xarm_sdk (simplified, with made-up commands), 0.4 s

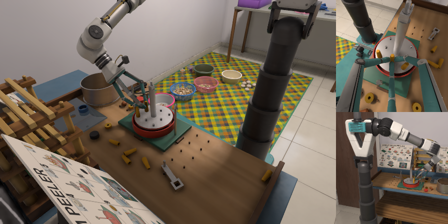R 424 -341 94, -22 65 -73, 95 -1 -30, 7, tips 0 -11 198, 11 6 199, -6 2 198. Base. Camera 866 172 567, -60 -53 -60, -65 76 -2
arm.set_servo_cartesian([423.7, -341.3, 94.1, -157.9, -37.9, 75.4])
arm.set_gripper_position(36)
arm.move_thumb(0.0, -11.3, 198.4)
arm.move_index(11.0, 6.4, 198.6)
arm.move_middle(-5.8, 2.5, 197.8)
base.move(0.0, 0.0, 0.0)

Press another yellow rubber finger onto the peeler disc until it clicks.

arm.set_servo_cartesian([424.1, -340.6, 91.5, -157.9, -37.9, 75.4])
arm.set_gripper_position(0)
arm.move_thumb(0.0, -4.4, 196.4)
arm.move_index(4.0, -1.6, 195.6)
arm.move_middle(-4.8, 2.5, 196.8)
base.move(0.0, -0.2, 0.0)
